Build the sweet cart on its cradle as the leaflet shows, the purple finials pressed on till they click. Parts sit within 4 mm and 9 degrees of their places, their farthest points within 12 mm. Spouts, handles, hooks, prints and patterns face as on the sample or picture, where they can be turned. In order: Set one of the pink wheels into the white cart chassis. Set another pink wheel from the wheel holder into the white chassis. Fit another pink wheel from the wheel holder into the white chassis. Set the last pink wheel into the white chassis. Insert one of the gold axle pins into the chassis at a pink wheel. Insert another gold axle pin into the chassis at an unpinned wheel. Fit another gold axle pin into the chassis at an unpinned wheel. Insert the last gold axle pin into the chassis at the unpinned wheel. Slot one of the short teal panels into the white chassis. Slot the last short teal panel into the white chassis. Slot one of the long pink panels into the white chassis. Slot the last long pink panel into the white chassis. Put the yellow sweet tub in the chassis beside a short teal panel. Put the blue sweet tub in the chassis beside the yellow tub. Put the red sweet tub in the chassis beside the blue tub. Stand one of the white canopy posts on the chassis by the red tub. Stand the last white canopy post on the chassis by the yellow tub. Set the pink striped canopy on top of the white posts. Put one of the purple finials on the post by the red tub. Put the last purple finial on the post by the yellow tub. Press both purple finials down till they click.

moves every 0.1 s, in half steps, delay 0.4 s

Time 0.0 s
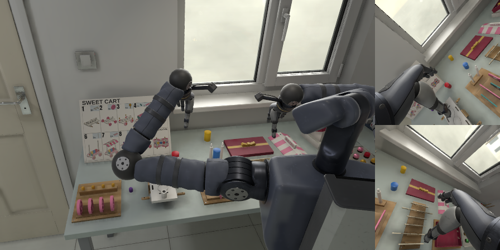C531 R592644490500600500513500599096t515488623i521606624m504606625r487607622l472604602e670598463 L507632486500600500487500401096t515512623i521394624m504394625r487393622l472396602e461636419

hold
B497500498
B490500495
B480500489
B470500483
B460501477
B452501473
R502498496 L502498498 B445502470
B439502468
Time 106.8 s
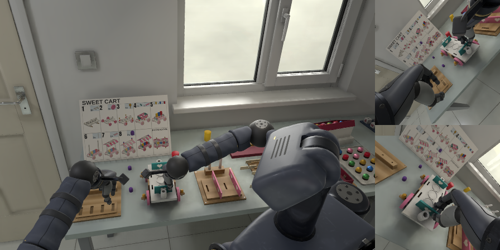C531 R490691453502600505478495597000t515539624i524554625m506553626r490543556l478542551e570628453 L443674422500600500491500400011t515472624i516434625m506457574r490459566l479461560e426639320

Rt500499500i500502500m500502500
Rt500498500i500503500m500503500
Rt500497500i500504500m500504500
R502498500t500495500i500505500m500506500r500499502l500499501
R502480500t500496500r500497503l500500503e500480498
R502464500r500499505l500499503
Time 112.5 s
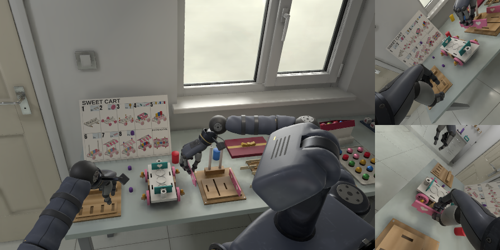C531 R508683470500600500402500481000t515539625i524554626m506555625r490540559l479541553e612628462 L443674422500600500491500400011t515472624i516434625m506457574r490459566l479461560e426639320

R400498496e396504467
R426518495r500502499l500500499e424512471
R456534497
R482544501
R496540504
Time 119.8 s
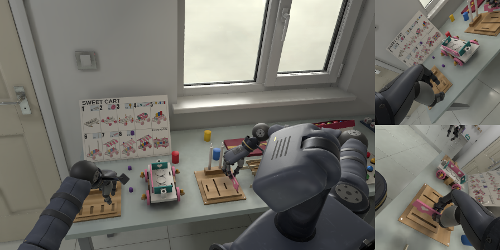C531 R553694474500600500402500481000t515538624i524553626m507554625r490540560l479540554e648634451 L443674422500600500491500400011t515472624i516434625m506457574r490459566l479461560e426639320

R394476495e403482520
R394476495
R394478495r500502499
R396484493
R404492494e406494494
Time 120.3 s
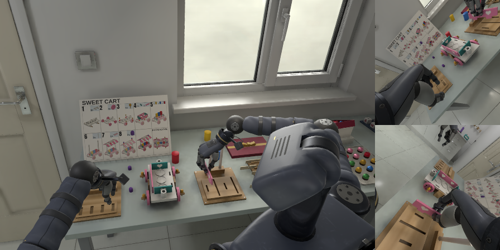C531 R525685473500600500402500482000t515538624i524553626m507554625r490541557l478541552e625629460 L443674422500600500491500400011t515472624i516434625m506457574r490459566l479461560e426639320

R426504497
R450516499
R478530499
R494534500
R502524500
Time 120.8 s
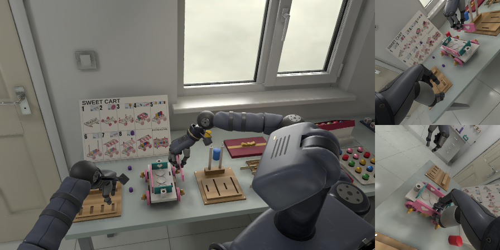C531 R497681472500600500402500482000t515538624i524553626m507554625r490543555l478542551e597626461 L443674422500600500491500400011t515472624i516434625m506457574r490459566l479461560e426639320

hold
hold
hold
R502502500504504506500
R502504500505508510500
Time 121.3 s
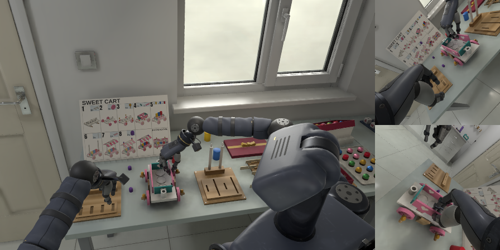C531 R490687472500600500402500482000t515538624i524553626m507554625r490543555l478542551e590630461 L443674422500600500491500400011t515472624i516434625m506457574r490459566l479461560e426639320

R502504500503506508500
R500504498
R500512498
R500518500
R502520502
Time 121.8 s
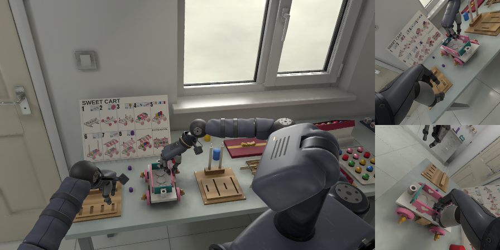C531 R491688472495600503401496485000t515538624i524553626m507554625r490543555l478542551e593630461 L443674422500600500491500400011t515472624i516434625m506457574r490459566l479461560e426639320

R502516500
R500508500
hold
hold
R500500500500498500500t502510497i498494498m499494498
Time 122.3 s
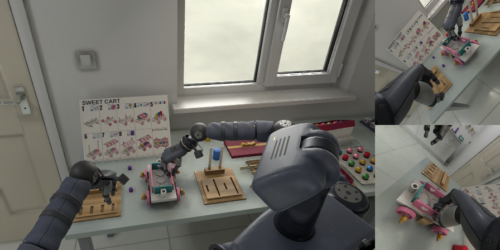C531 R491692472495600503401495486000t515538624i524553626m507554625r490543555l478542551e594632461 L443674422500600500491500400011t515472624i516434625m506457574r490459566l479461560e426639320

Rt501504499i499498499m500498499
Rt500499500i500501500m500501500
Rt500498500i500502500m500502500
Rt500497500i500503500m500504500
R500498500t500496500i500504500m500505500
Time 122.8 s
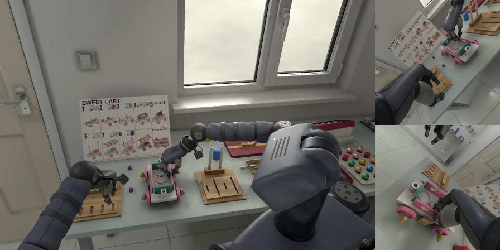C531 R491692472495600503401495485000t515538624i524553626m507554625r490543555l478542551e593633461 L443674422500600500491500400011t515472624i516434625m506457574r490459566l479461560e426639320

R500482500t500494500i500508500m500507500r500498504l500498504
R502462500500504500500t500496500l500499503e502474500
R505458508500512500500t500498500m499503500r500498507l501498506e510462499
R509464519498520500500
R514476533498528500500r500500502l500500503
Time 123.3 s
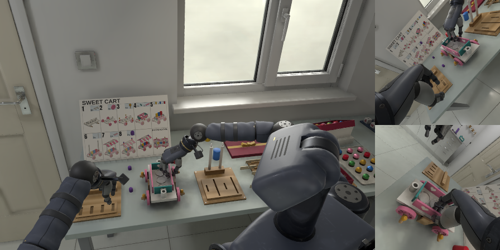C531 R491692472495600503401495485009t515534624i524557626m507559625r490543556l478542551e593633461 L443674422500600500491500400011t515472624i516434625m506457574r490459566l479461560e426639320

R519486545500534498500r500500502l500500502
R525496552500534498500r500500502l500500502
R525500554498534498500l501499502
R525502554498536498500r500500502
R523502552500536500500e502478498
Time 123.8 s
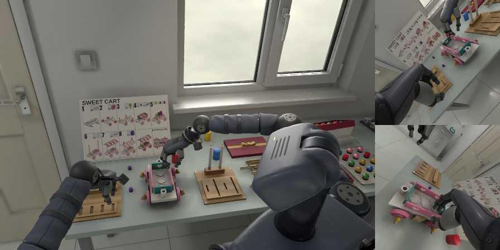C531 R493683477495600503400495502017t515531624i524563626m506563625r490541563l478540557e596625461 L443674422500600500491500400011t515472624i516434625m506457574r490459566l479461560e426639320

R521502549500534500500r500499501
R521502545500530500500
R518504535500524498500
R512500527500516498500
R505500512500508500500
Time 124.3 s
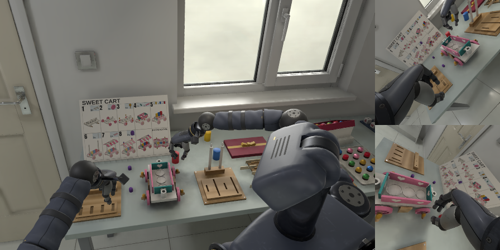C531 R499683491498600503406497535017t515531624i524563626m506563625r490541565l479539559e599621461 L443674422500600500491500400011t515472624i516434625m506457574r490459566l479461560e426639320

hold
R500500500
hold
B501500499
B509500493
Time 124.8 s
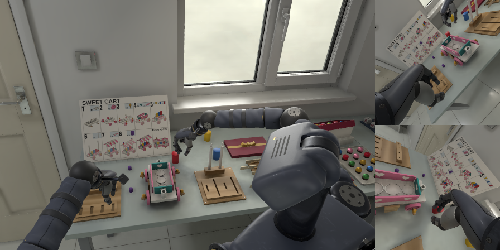C531 R503684498498600503413497549017t515531624i524563626m506563625r490540566l479539559e599619460 L443674422500600500491500400011t515472624i516434625m506457574r490459566l479461560e426639320

B522500483
B538499470
R499508510 L499506512 B549498461
B555498457
L502500504 B556498458
R502496496 B551498461
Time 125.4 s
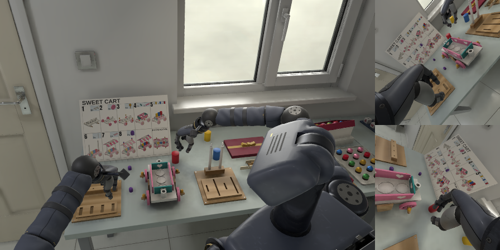C531 R505683505498600504415497552017t515531624i524563626m506563625r490540566l479539559e600619463 L443673430500600501488501401011t515472624i516434625m506457574r490459566l479461560e424639327

B541499468
B527499479
L501496492 B512500491
R499494492
hold
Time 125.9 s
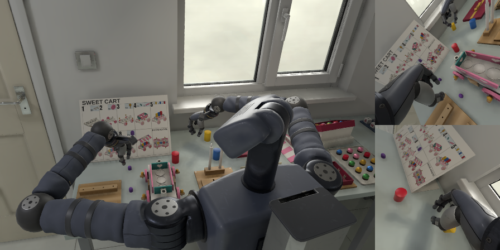C531 R520684539499600503424497565017t515531624i524563626m506563625r490540566l479539559e607619482 L447674476500600500472500404011t515472624i516434625m506457574r490459566l479461560e412639375

hold
hold
hold
hold
hold
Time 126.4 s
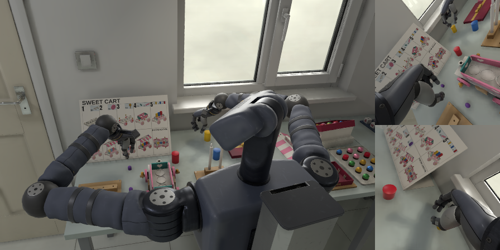C531 R523683544499600503425497566017t515531624i524563626m506563625r490540566l479539559e609619487 L448673481500600501470501405011t515472624i516434625m506457574r490459566l479461560e410639386

hold
hold
R503500508500504500500t500496500i500503500m500504500
R509496515500510500500t500488500i500512500m500512500
R515494521500516500500t500481500i500519500m500519500
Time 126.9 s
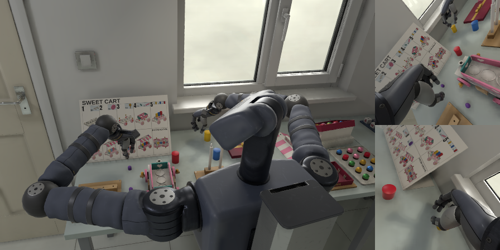C531 R522683544499600503425497566017t515531624i524563626m506563625r490540566l479539559e609619487 L448674482500600500470500405011t515472624i516434625m506457574r490459566l479461560e410639386

R516494527498520500500
R518496533498522500500
R520496535500524500500
R522494535500526500500
R522492535498526500500
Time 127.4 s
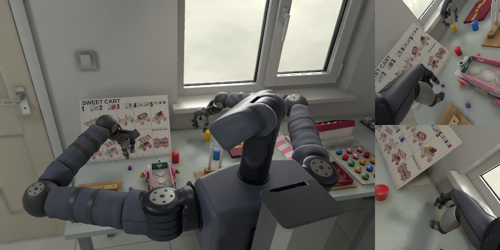C531 R525683548499600503431497573045t515517625i524577626m506577626r490540566l479539559e608618487 L448674482500600500470500405011t515472624i516434625m506457574r490459566l479461560e410639386

R522494535498524500500
R522498535500524500500
R522506535500526498500e478498501
R520514533500526500500e474500502
R514522525500524500500e478508503
